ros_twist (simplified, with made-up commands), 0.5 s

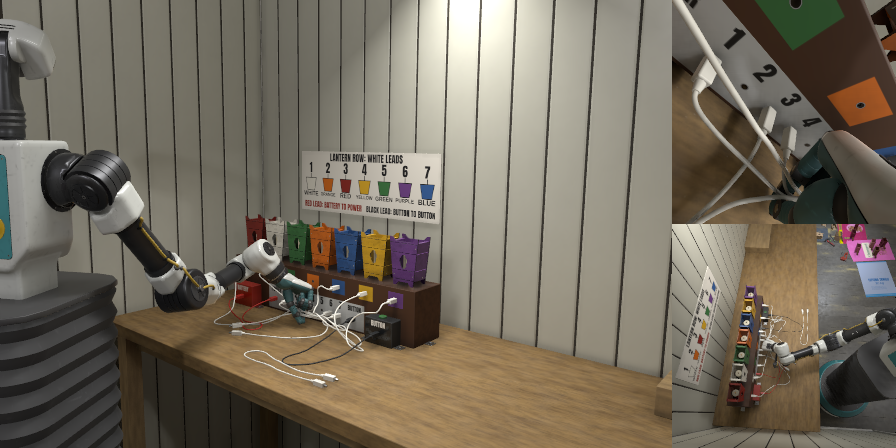R 540 -452 23, -21 -23 -95, 74 -67 0, 0, tips 15 42 124, 17 51 126, 6 45 63, -10 43 56, -22 42 51. Base. Camera -1029 -895 530, 97 21 -14, 21 -98 0

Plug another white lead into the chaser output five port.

twist: {linear: {x: -0.013, y: 0.011, z: -0.001}, angular: {x: 0.00, y: 0.00, z: 0.00}}
gripper: {position: 0.000}
thumb: {thumb_x: 0.000, thumb_y: 0.000, thumb_z: 0.000}
index: {index_x: 0.000, index_y: 0.000, index_z: 0.000}
middle: {middle_x: 0.000, middle_y: 0.000, middle_z: 0.000}
ring: {ring_x: 0.000, ring_y: 0.000, ring_z: 0.000}
little: {little_x: 0.000, little_y: 0.000, little_z: 0.000}
cmd_vel: {linear: {x: 0.000, y: 0.000}, angular: {z: 0.000}}
